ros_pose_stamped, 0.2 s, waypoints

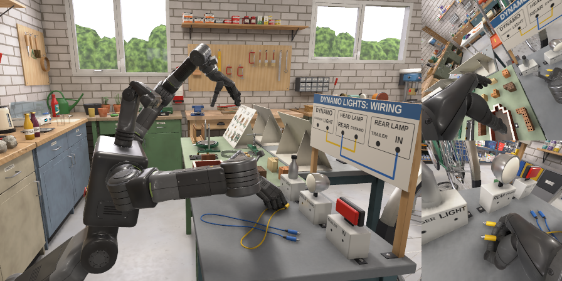R 606 -181 -4, 38 14 -91, 37 -93 1, 7, tips 18 31 106, 18 63 107, 6 43 74, -10 40 66, -21 39 60. L 500 65 367, 0 0 -100, -100 0 0, 96, tips 15 12 123, 21 -106 124, 4 -106 125, -13 -107 122, -28 -104 102. Base. Camera 52 -1004 468, 33 92 -22, 94 -34 0
right_pose: {position: {x: 0.6064, y: -0.1807, z: -0.0043}, orientation: {x: -0.960, y: -0.184, z: -0.207, w: 0.036}}
right_gripper: {position: 0.0073}
right_thumb: {thumb_x: 0.0178, thumb_y: 0.0310, thumb_z: 0.1056}
right_index: {index_x: 0.0179, index_y: 0.0633, index_z: 0.1074}
right_middle: {middle_x: 0.0061, middle_y: 0.0434, middle_z: 0.0742}
right_ring: {ring_x: -0.0100, ring_y: 0.0401, ring_z: 0.0664}
right_little: {little_x: -0.0213, little_y: 0.0391, little_z: 0.0598}
left_pose: {position: {x: 0.5000, y: 0.0651, z: 0.3671}, orientation: {x: 0.708, y: -0.707, z: -0.001, w: 0.001}}
left_gripper: {position: 0.0960}
left_thumb: {thumb_x: 0.0150, thumb_y: 0.0120, thumb_z: 0.1231}
left_index: {index_x: 0.0211, index_y: -0.1056, index_z: 0.1242}
left_middle: {middle_x: 0.0040, middle_y: -0.1062, middle_z: 0.1253}
left_ring: {ring_x: -0.0125, ring_y: -0.1069, ring_z: 0.1215}
left_little: {little_x: -0.0281, little_y: -0.1044, little_z: 0.1022}
base: {forward: 0.0000, left: 0.0000, turn_left: 0.000}

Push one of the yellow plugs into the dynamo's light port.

right_pose: {position: {x: 0.6058, y: -0.1810, z: -0.0069}, orientation: {x: -0.960, y: -0.187, z: -0.203, w: 0.040}}
right_gripper: {position: 0.0025}
right_thumb: {thumb_x: 0.0168, thumb_y: 0.0350, thumb_z: 0.1066}
right_index: {index_x: 0.0179, index_y: 0.0593, index_z: 0.1084}
right_middle: {middle_x: 0.0060, middle_y: 0.0441, middle_z: 0.0742}
right_ring: {ring_x: -0.0100, ring_y: 0.0401, ring_z: 0.0666}
right_little: {little_x: -0.0206, little_y: 0.0391, little_z: 0.0601}
left_pose: {position: {x: 0.4996, y: 0.0641, z: 0.3674}, orientation: {x: 0.708, y: -0.707, z: 0.000, w: 0.000}}
base: {forward: -0.0003, left: -0.0001, turn_left: 0.000}
